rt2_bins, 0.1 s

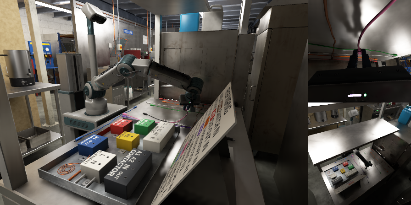R 654 115 49, -30 62 -73, -89 -45 -1, 11. Base. Camera 865 -839 356, -39 88 -28, 91 41 1

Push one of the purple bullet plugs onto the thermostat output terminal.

0 120 131 126 127 128 142 255 128 128 128
